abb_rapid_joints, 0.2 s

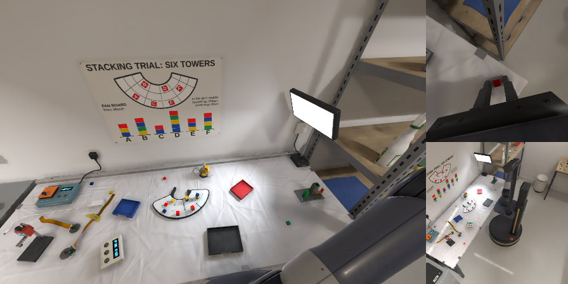R joints 74 58 81 30 26 -60, 257 -528 16, 29 -24 -92, -64 -77 0, 28. Torso joints 470. Base. Head -8 38. Camera 26 140 759, 78 -11 -61, -14 -99 0
MoveAbsJ [74.4,57.7,80.9,29.9,25.9,-59.8], vmax, fine, tool0;
g_MoveTo 27.7;
Set_torso [469.8];
Set_base [0.0,0.0,0.0];
Set_head [-7.9,37.9];

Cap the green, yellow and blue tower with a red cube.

MoveAbsJ [74.5,57.6,80.9,29.8,25.9,-59.8], vmax, fine, tool0;
g_MoveTo 0.0;
